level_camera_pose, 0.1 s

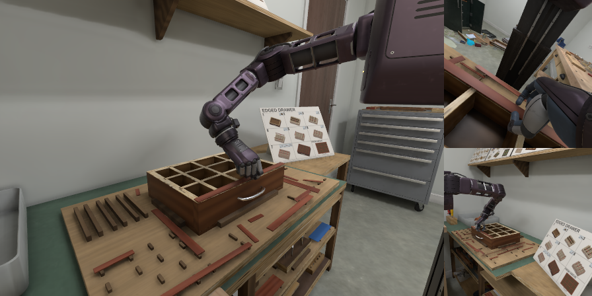R 78 219 519, 16 98 15, 69 0 -72, 8, tips 13 23 91, 15 49 93, 5 38 53, -8 36 47, -18 35 42. Base. Camera 322, 0 25 97, 100 0 0
R519555380516598515569500428008t500500500i500500500m500500500r500500500l500500500 B500500500

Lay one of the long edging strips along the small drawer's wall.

R520556380516598515569500428000t500503497i501493496r500499500
